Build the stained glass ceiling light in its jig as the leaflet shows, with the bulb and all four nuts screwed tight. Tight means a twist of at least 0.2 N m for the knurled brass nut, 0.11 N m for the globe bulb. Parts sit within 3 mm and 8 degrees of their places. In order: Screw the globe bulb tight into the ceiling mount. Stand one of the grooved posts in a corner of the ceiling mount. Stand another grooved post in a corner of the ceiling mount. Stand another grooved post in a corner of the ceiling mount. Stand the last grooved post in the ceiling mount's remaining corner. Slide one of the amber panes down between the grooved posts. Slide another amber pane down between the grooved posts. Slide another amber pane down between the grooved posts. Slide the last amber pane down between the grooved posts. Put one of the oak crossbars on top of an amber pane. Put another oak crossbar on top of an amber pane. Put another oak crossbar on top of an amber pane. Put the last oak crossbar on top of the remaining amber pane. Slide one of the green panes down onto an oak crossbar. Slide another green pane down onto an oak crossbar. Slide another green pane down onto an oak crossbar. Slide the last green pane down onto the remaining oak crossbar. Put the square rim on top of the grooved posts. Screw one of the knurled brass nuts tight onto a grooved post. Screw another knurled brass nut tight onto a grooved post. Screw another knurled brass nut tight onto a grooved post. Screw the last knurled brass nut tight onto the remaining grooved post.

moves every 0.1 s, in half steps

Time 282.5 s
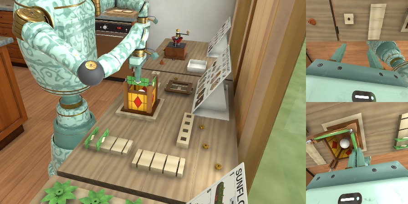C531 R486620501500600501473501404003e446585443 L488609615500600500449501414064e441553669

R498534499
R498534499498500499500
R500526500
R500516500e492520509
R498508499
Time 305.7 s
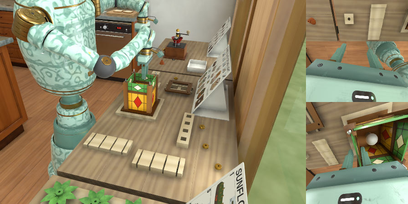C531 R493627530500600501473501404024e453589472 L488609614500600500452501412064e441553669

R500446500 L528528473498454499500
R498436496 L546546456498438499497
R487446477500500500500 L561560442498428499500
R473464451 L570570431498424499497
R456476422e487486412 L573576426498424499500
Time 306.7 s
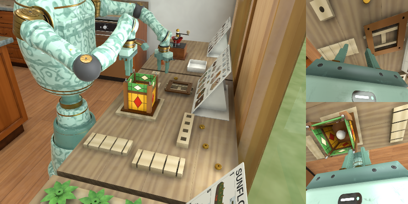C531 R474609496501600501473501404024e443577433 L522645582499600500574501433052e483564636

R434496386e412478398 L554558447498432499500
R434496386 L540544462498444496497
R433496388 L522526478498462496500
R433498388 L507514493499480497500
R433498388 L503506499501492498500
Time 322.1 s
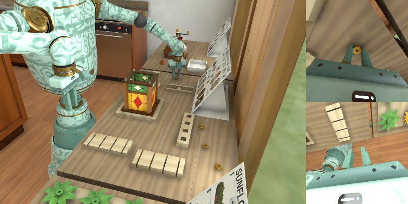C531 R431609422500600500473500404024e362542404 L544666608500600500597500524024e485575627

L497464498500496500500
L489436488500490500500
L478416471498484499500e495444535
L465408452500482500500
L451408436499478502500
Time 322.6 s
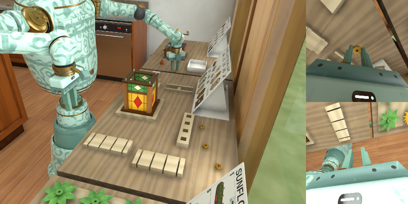C531 R431609422500600500473500404024e362542404 L540648601501600500594499534024e483563636

L445414424499476502500
L442424418499478502500
L440432414499478502500
L435436411499476502500
L431440408499476502500e519456467
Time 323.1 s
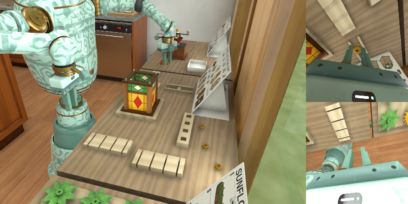C531 R431609422500600500473500404024e362542404 L523628579501600500584499554024e484552636

L432444404499478502500e523456458
L430450403499478502500
L429454402499476502500
L429456402499476502500
L429460402499476502500
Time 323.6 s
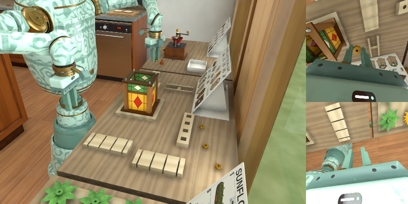C531 R431609422500600500473500404024e362542403 L504614553501600500570499572024e490541621

L428464399499476502500
L425468397497476501500
L425474397497476501500
L425480397497474501500
L425490397497472501500
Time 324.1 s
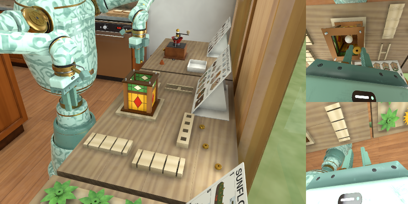C531 R431609422500600500473500404024e362542403 L484606526501600501550499586024e493529593

L427502401497472501500
L438520413497472501500
L452536434496476502500
L474540463496484502500
L492534487497492501500
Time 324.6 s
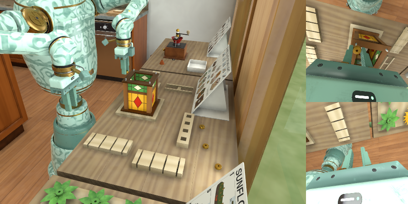C531 R431609422500600500473500404024e362542403 L470613506500600500529499596024e489529570

L498518496
L498506499500498500500
hold
hold
hold
hold
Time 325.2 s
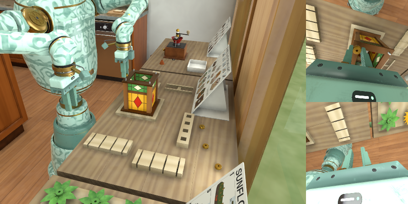C531 R431609422500600500473500404024e362542404 L470615505500600500527500596024e489531568

hold
L499500502
L501502503
L501506503
L500506500
L500506500
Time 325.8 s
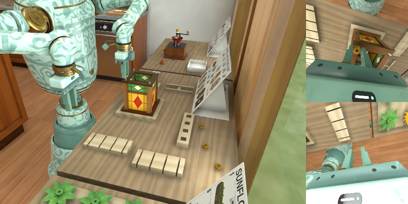C531 R431609422500600500473500404024e362542404 L470617506500600500528500596024e489532569

L500508500
L500508500
L500508500
hold
hold
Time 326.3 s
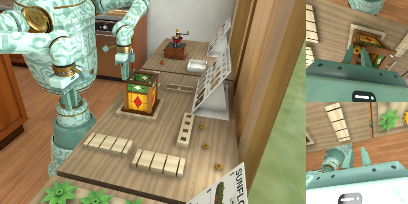C531 R431609422500600500473500404024e362542404 L470619506500600500528500596024e489533568

hold
L499502502
L500504500
L500504500
L499504502
hold
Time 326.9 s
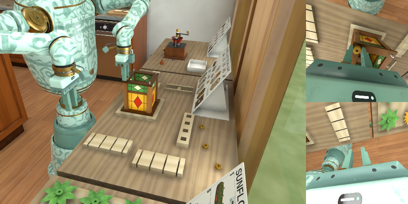C531 R431609422500600500473500404024e362542404 L470619506500600500528500596024e489534568

hold
L499502502500550500500
L499502502501598498500
L499502502501614498500
L499502502503616499500
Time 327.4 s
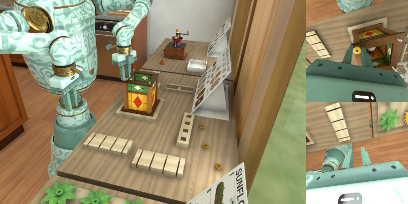C531 R431609422500600500473500404024e362542404 L470619506500600499576500565024e491539570

L499502502503616499500
L499502502502616497500
L499502502502618497500
L499502502501616498500e504544508
L499502502501616498500
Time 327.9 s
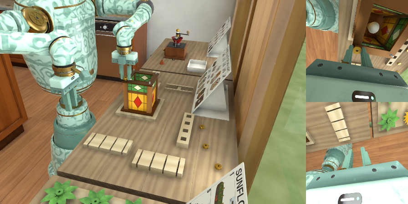C531 R431609422500600501473501404024e362542404 L470620506500600499592500461024e493550573

L499502502501618498500
L499502502501618498500
L499502502501616498500e497544501
L499502502501616498500
L499502502503616499500
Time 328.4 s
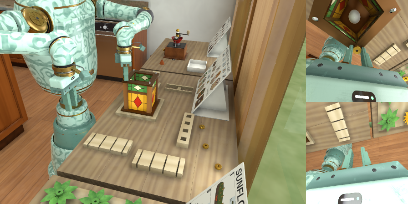C531 R431609422500600500473500404024e362542404 L470620505500600499506499400024e493561574

L499502502503616499500
L499502502501616498500e493542500
L499502502501616498500
L499502502501616498500
L499502502501616498500
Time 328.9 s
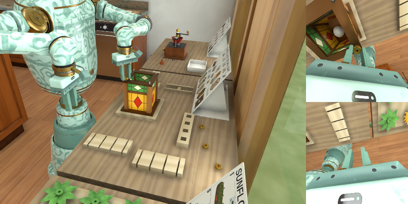C531 R431609422500600500473500404024e362542404 L470620505499600500414499450024e491571574

L499502502501616498500e486542496
L499502502501616498500
L499502502501608498500
L499502502501568498500
hold
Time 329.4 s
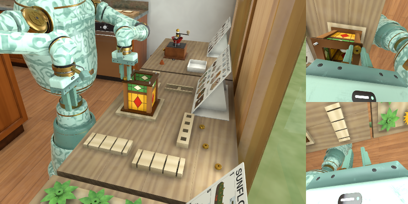C531 R431609422500600500473500404024e362542404 L470620505500600500408500538024e488579573

hold
hold
L499502502500500500510
L499502502500500500509
hold
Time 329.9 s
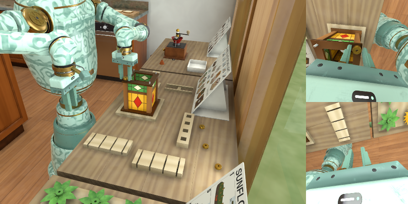C531 R431609422500600500473500404024e362542404 L470620506499600500409499542033e488579573

hold
L500500500500476500500
L500500500498430499500e506484502
L500498500498400499500
L499498502500392500500
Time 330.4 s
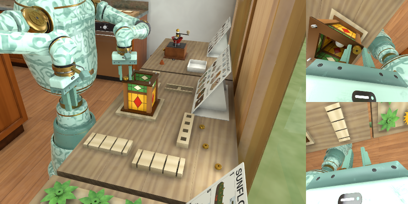C531 R431609422500600500473500404024e362542404 L470620505500600500401500488033e490576574

L499498502499390502500
L500498500497390501500e509470504
L500498500497390501500
L500498500499390502500
L500498500499390502500
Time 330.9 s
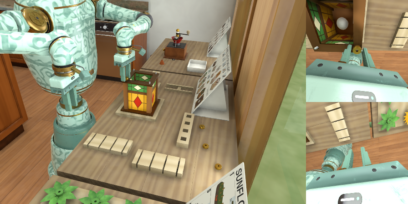C531 R431609422500600500473500404024e362542404 L470620505500600500453500412033e492565574

L500500500500392500500e504470498
L499500502500390500500
L499498502497390501500
L500498500497392501500
L500498500499390502500
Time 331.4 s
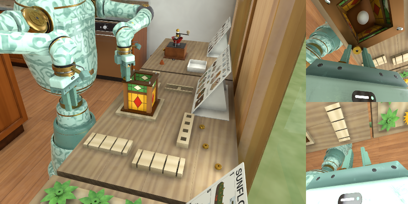C531 R431609422500600500473500404024e362542404 L470620506500600500562500421033e493556573

L500498500499390502500
L500498500497390501500e499468497
L497498501497392501500
L499498502499390502500
L499498502499390502500
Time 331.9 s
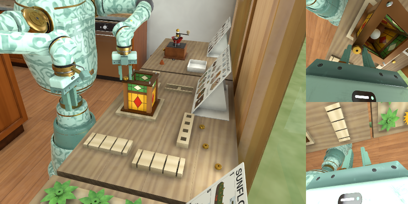C531 R431609422500600500473500404024e362542404 L470620506501600500599500516033e492546571

L500498500499390502500
L500498500499392502500
L498500499497392501500
L499500502497390501500
L499498502497390501500
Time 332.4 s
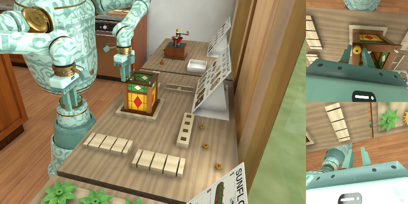C531 R431609422500600500473500404024e362542404 L470620506501600500535500594033e490535568

L500498500497392501500
L500498500499392502500e484466487
L497498501499416502500
L499498502500460500500
L499500502500490500467
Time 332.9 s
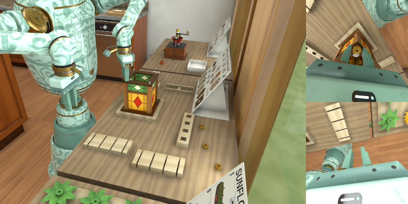C531 R431609422500600500473500404024e362542404 L470620506500600501465499594033e486527565

L500500500
hold
hold
L500498500500526500500
L500498500500572500500
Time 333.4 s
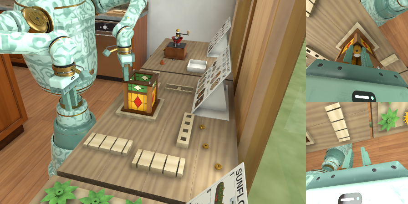C531 R431609422500600500473500404024e362542404 L470620506500600500481500598024e486528565

L500500500501602498500
L500500500501608498500
L500500500503610499500
L500500500503610499500
L500500500503608499500
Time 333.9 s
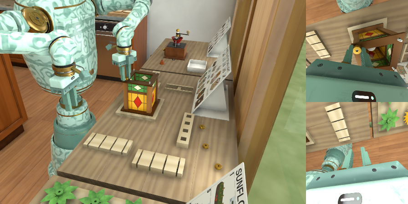C531 R431609422500600500473500404024e362542404 L470620506500600500575500566024e491538570

L500500500501608498500
L500500500501610498500
L500500500501610498500e506542506
L500500500501610498500
L500500500501610498500
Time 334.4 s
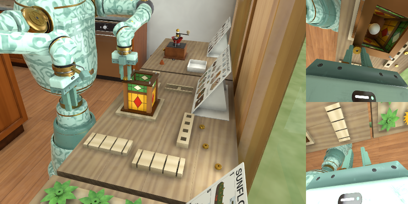C531 R431609422500600500473500404024e362542404 L470620506500600500594500467024e493549572

L500500500501610498500
L498500499501610498500
L498500499501610498500e499540502
L497500501501610498500
L499500502500610500500
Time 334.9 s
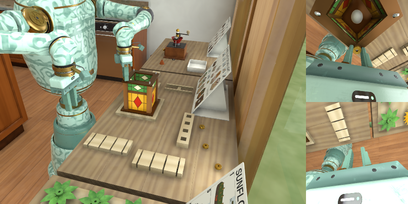C531 R431609422500600501473500404024e362542404 L470620506500600500517500401024e493559573

L499500502500610500500
L499500502501608498500e494538501
L499500502501610498500
L499500502502610501500
L499500502503610499500
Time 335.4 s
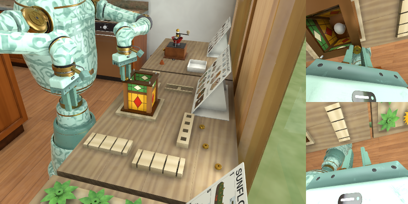C531 R431609422500600500473500404024e362542403 L470620506500600500423500436023e492568574

L499500502501610498500e491538496
L499500502501608498500
L499500502501608498500
L499500502501610498500e486536496
L499500502501586498500
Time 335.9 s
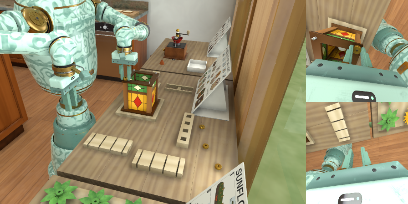C531 R431609422500600500473500404024e362542404 L470620506500600500406500533023e489578574

L499500502501540498500
hold
L499500502500500500500
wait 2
L499500502500500500510
hold
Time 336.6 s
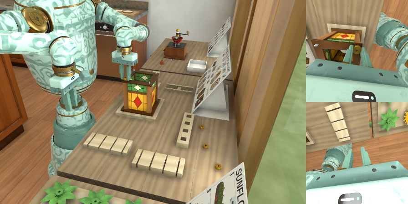C531 R431609422500600500473500404024e362542404 L470620506500600500409500542023e488580573

hold
L500500500
L500500500500476500500
L500498500500430500500
L500498500498398499500e511470502
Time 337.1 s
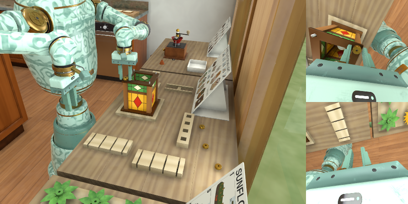C531 R431609422500600500473500404024e362542404 L470620506500600501402500519033e489577573

L500498500497390501500
L497498501497392501500
L500498500499390502500
L500498500499390502500
L500498500499390502500e507470500
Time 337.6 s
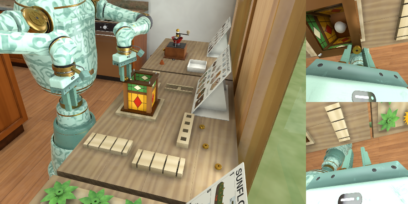C531 R431609422500600500473500404024e362542404 L470620506500600500443500418033e492567574

L500498500497390501500
L499500502498390499500
L499498502500392500500
L500498500499390502500
L500498500499390502500e501470498
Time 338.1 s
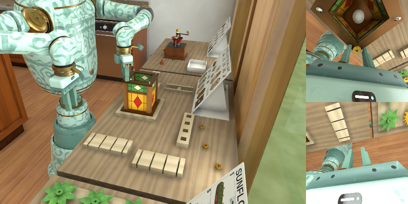C531 R431609422500600500473500404024e362542404 L470620506500600500544500410033e493557573

L500498500497390501500
L500498500497390501500
L499500502499390502500
L500500500499390502500
L500498500499392502500
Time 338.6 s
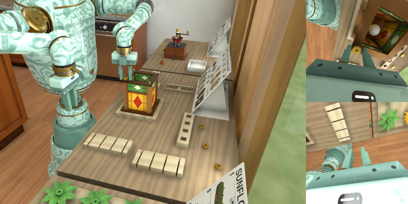C531 R431609422500600500473500404024e362542404 L470620505500600500600500494033e493548572

L499498502499392502500
L499498502497390501500
L498498499497390501500e492468490
L498498499499390502500
L500498500499390502500
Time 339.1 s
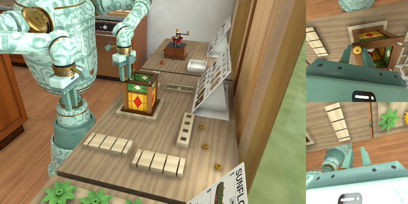C531 R431609422500600500473500404024e362542404 L470620505500600500554500584033e490538569

L499498502497392501500
L499498502497390501500
L499498502497390501500
L500500500499416502500
L500500500500460500500
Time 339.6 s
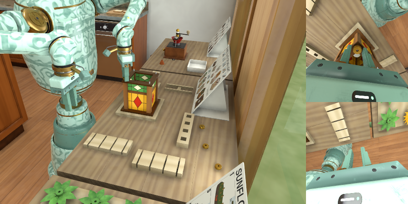C531 R431609422500600500473500404024e362542404 L470620505500600500467500594033e486527565

L500498500500492500467
hold
hold
hold
L500498500500526500500
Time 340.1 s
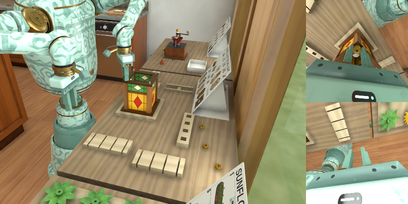C531 R431609422500600500473500404024e362542404 L470620506500600500469500595023e486527565

L500498500500570500500
L500498500501600498500
L500498500501608498500
L500498500503610499500
L500500500503608499500
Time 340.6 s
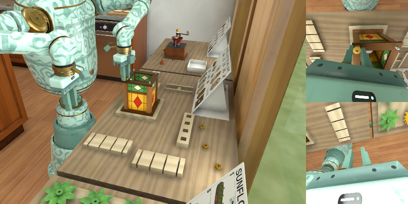C531 R431609422500600500473500404024e362542404 L470620506500600500560500580023e490536569

L500500500501608498500
L500500500501610498500
L500500500502610497500
L500500500502612497500e506540506
L500500500502610497500
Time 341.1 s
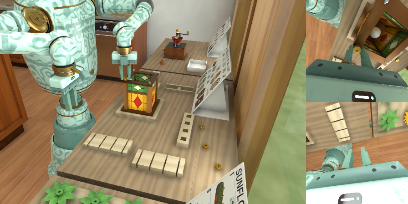C531 R431609422500600500473500404024e362542404 L470620506500600500599500488023e493547572

L500500500501610498500
L500500500501610498500
L500500500501610498500
L500500500501610498500e499540504
L499500502501610498500
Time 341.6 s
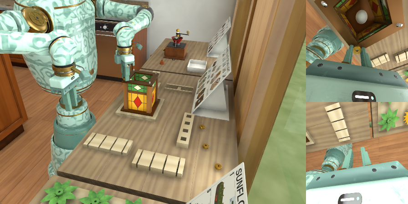C531 R431609422500600500473500404024e362542404 L470620506499600500538500407023e493557574

L499500502501608498500
L499500502501610498500
L499500502501610498500e494540498
L499500502501610498500
L499500502501610498500
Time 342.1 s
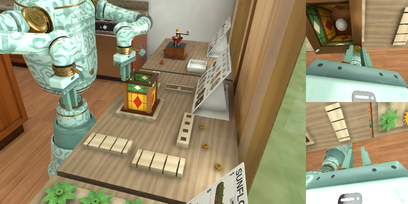C531 R431609422500600501473500404024e362542404 L470620505499600500438499422023e492567574

L499500502501610498500
L499500502502610497500
L499500502502610497500e489536495
L499500502501610498500
L499500502501610498500
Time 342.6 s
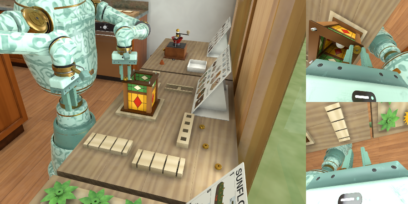C531 R431609422500600500473500404024e362542404 L470620505500600500401500515023e489577574

L499500502501586498500
L499500502501540498500
hold
hold
L499500502501500498510
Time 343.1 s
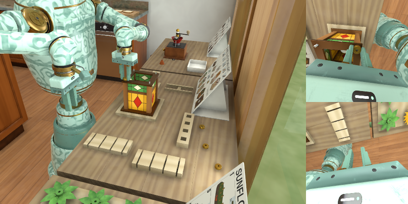C531 R431609422500600500473500404024e362542404 L470620505500600500409500543023e488579573

hold
hold
hold
L500500500500492500500
L500500500499452502500e503492502
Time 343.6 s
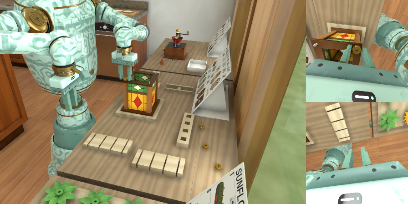C531 R431609422500600500473500404024e362542404 L470620506500600501409500540033e488579573

L500498500497410501500
L500498500498392499500
L500498500500390500500e511466502
L500498500499388502500
L499500502497388501500
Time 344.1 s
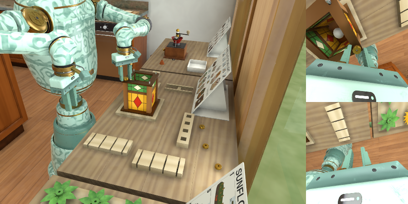C531 R431609422500600500473500404024e362542404 L470620505500600500422500438033e491571574

L499500502497388501500
L500498500499388502500
L500498500499390502500e506468499
L500498500500390500500
L500498500500388500500
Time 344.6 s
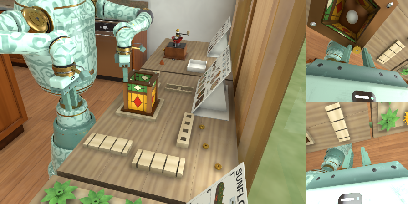C531 R431609422500600500473500404024e362542404 L470620505500600500517500401033e493561574

L500498500497390501500
L499498502497390501500e501472498
L499498502499388502500
L500500500499388502500
L500500500497390501500
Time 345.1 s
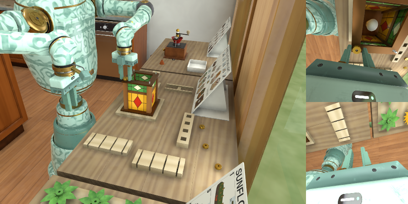C531 R431609422500600500473500404024e362542404 L470620505500600500595500468033e493551572

L500498500497390501500
L499498502499388502500
L499498502499388502500
L500498500497388501500
L500498500497390501500
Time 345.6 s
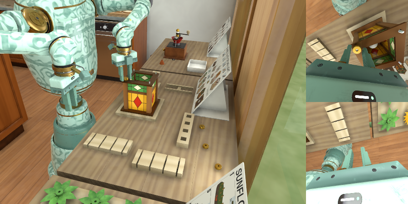C531 R431609422500600500473500404024e362542404 L470620506501600500580500559033e491540570

L499498502499398502500
L500498500499436502500
L500500500500478500467
hold
hold
